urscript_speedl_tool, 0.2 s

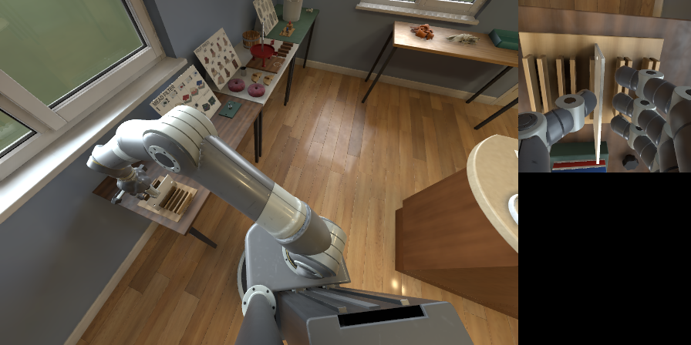R -498 719 321, -11 99 4, -93 -12 36, 16, tips 0 -21 176, 30 19 178, 0 19 178, -30 19 178. Base. Camera 1605, 0 86 51, 100 0 0

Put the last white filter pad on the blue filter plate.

speedl(in_tool([-0.004, -0.011, 0.074, 0.00, 0.00, 0.02]), a=5)
rq_move(228)
set_thumb([0.000, 0.000, 0.000])
set_index([0.000, 0.000, 0.000])
set_middle([0.000, 0.000, 0.000])
set_ring([0.000, 0.000, 0.000])
set_base([0.000, 0.000, 0.00])
